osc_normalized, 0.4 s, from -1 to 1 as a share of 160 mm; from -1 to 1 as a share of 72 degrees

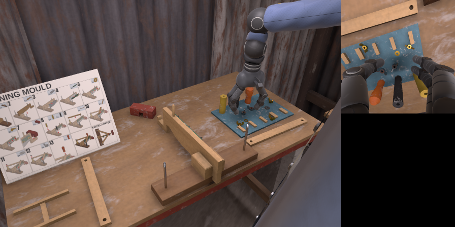R 698 -568 896, 1 -1 -100, 43 90 0, 72, tips 0 -48 178, 15 47 179, -15 46 179. Base. Camera 58 247 1593, 67 -45 -59, -58 -82 -3

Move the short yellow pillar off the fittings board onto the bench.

[0.000, 0.000, 0.000, 0.000, 0.000, 0.000, -1.00, 0.000, -0.099, -0.022, 0.000, 0.131, -0.020, 0.000, 0.136, -0.021, 0.000, 0.000, 0.000]
